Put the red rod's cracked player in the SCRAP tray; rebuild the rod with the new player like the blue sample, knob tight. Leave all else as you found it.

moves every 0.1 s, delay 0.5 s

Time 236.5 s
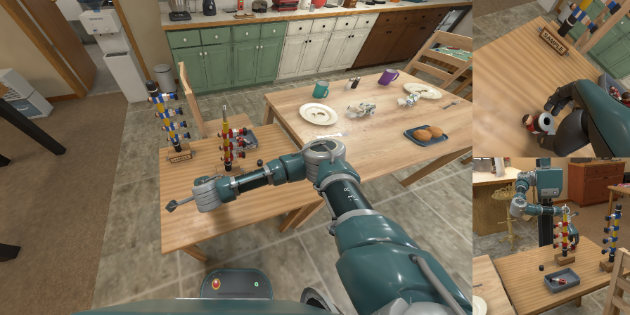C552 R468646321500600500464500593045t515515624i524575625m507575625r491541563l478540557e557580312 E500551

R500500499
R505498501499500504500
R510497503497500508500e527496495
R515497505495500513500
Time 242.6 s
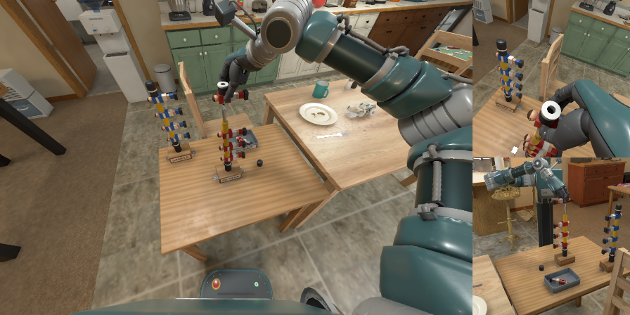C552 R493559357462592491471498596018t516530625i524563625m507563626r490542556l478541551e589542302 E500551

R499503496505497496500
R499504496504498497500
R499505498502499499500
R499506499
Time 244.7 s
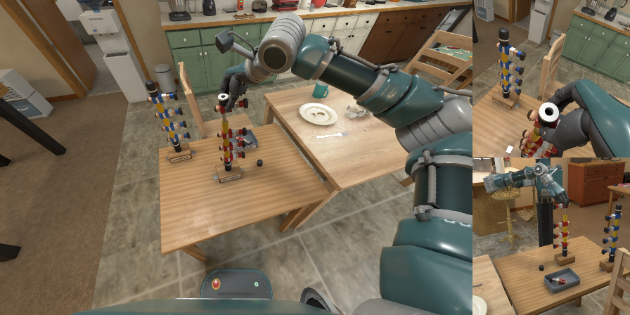C552 R493566356466594494468494594018t516530625i524563625m506562625r490543556l478542551e591545301 E500551

R499511498499500501500
R499510499498500501500e502505499
R499509499497500502500e503503498
R499507499497500502500
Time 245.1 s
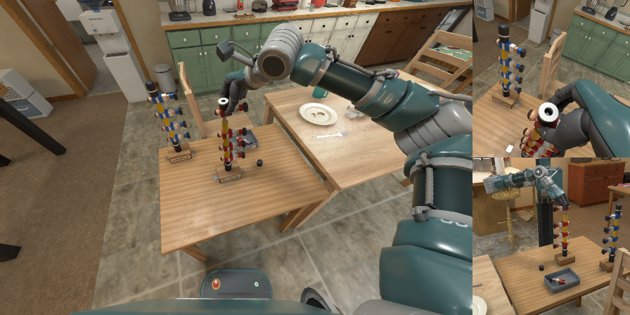C552 R493571356466594494468494594018t516530625i524563625m506562625r490543556l478542551e591548301 E500551

R499505499
R499501499499500500500
R499501499499500500500
hold
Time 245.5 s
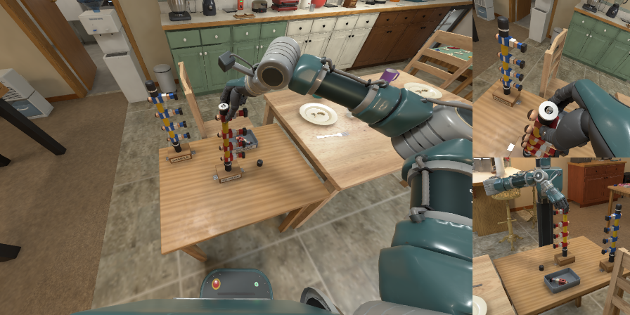C552 R493576356465593492468496595018t516530625i524563625m506562625r490543556l478542551e592550301 E500551

hold
R499501498500499500500t500510498i500496499m499494498
R499500498500498500500t500503499i500498499m500498499
R499500499500499500500t500499500i500501500m500501500
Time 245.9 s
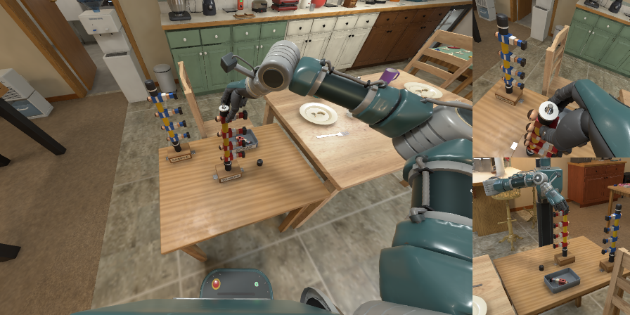C552 R493576356463592490468498595018t516530625i524563625m506563625r490543556l478542551e592550301 E500551

R499500498500501500500t500499500
Rt500498500i500502500m500502500
R500497499500499499500t500498500i500502500m500502500
R505489501500499499500t500494500i500506500m500506500r500499501l500499501
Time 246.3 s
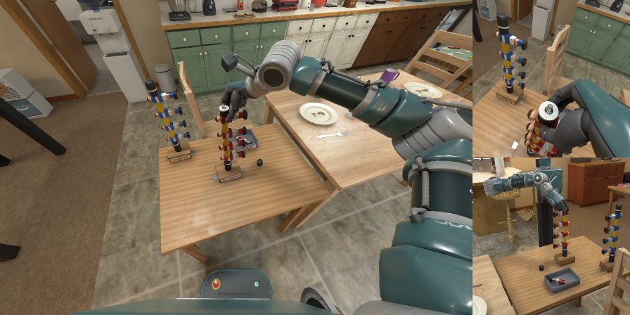C552 R493576356463592489467498594019t516530625i524564625m506563625r490543556l478542551e592550301 E500551

R511478504501501500500t500490500i500511500m500512500r500500503l500500503
R518471506501501500500t499489500i500511500m500512500r500499504l500499504
R524472508501499498500r500499503l501498506
R531487511501497496500r500497504
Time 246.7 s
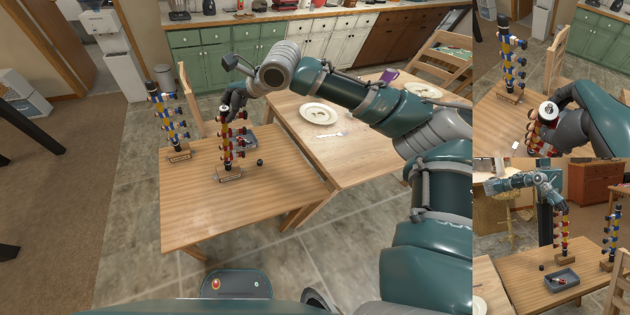C552 R493576356463592489467498595023t516528625i524566625m506565626r490543556l478542551e592550301 E500551

R537505514502495493500r500498504l501499502
R539524515503493492500l500500502e514509489
R534535513503492492500r500500502e512512490
R524546509503493493500r500500502e509518493
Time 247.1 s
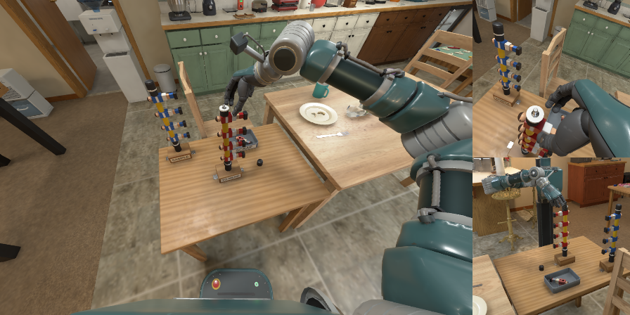C552 R501566359464593489467498594046t515517625i524578625m506578626r490542560l478541555e594546299 E500551

R513553505503494494500r500500502l501500501e506521495
R507556503503494495500
R505558502502494495500
R505557503502493496500
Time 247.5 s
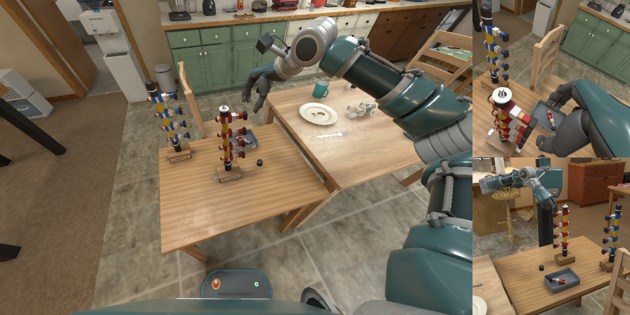C552 R516575365474596490458499591048t515515625i524578625m506579626r490540564l478539558e599549295 E500551

R506557503503493495500
R507556503504492495500e498521498
R508556502504490495500e497518499
R509556503505489494500
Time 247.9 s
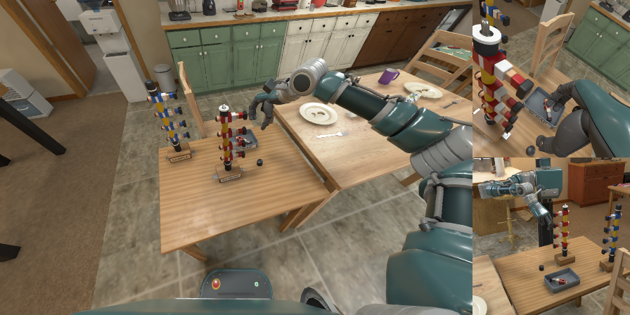C552 R521597367483598491450499587048t515515625i524578625m506579626r490540566l479539559e601558293 E500551

R510553503505489494500
R509543503505490495500
R508532502504492496500
R504517500
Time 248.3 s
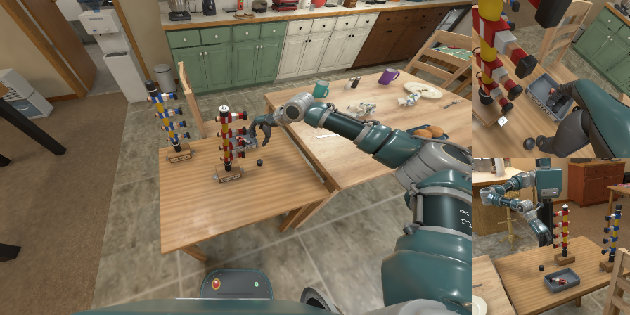C552 R524619369490599493442500581048t515515625i524578625m506579626r490540566l479539559e600566293 E500551

R500506499501498499500
hold
hold
hold
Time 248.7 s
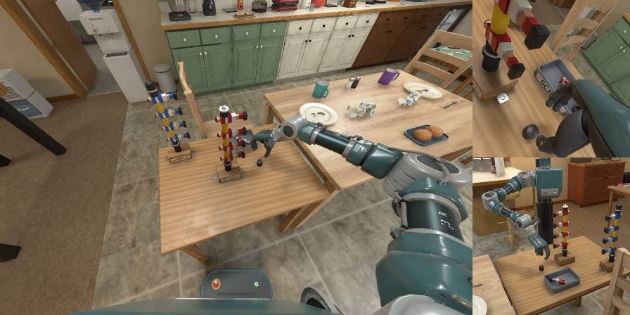C552 R530640371499600499429500570048t515515625i524578625m506579626r490540566l479539559e598575292 E500551

hold
hold
R499498499
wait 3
R500510499t500503500i500497500m500497500
